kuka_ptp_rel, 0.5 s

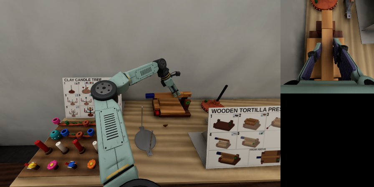R joints -29 107 89 78 48 67 45, 800 -257 177, -1 -59 -81, -100 1 1, 30. Torso joints 617. Base. Camera 244 0 564, 81 0 -58, 0 -100 0

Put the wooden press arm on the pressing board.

PTP_REL {A1 0.36, A2 -1.10, A3 0.98, A4 -0.01, A5 0.63, A6 -1.02, A7 0.79}
GRIP(0.0)
SET_torso({t1 1.5})
